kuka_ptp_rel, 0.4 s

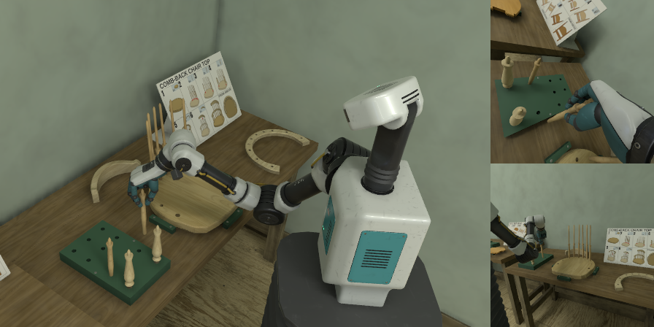R joints 24 22 104 28 -87 -2, 539 -320 201, 1 2 -100, 99 16 1, 5, tips 16 36 124, 23 56 125, 6 56 125, -10 40 59, -21 40 53. Torso joints 348. Base. Camera 348 838 1244, -6 -80 -60, -99 -1 12

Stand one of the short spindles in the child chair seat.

PTP_REL {A1 -0.57, A2 7.08, A3 -3.47, A4 -1.69, A5 1.39, A6 12.84}
GRIP(0.0)
SET_ring({ring_x 0.1, ring_y 0.8, ring_z -1.2})
SET_little({little_x -0.5, little_y 1.0, little_z -1.7})
